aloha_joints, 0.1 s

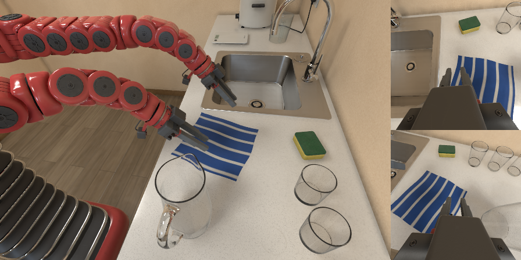R joints -3 30 -22 -2 -35 -16 53, 777 193 982, 68 12 -72, 17 -98 0, 22. L joints 42 29 -14 1 8 -17 -15, 840 391 983, 62 2 -79, 3 -100 0, 22. Torso joints 726. Camera 866 -160 1418, -20 66 -72, 97 21 -8
[0.731, 0.501, -0.244, 0.010, 0.134, -0.299, -0.269, 0.28, -0.046, 0.516, -0.388, -0.035, -0.613, -0.282, 0.920, 0.28, 0.726]

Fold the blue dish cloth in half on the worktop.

[0.734, 0.501, -0.246, 0.008, 0.132, -0.297, -0.267, 0.28, -0.051, 0.515, -0.385, -0.035, -0.617, -0.282, 0.920, 0.28, 0.703]
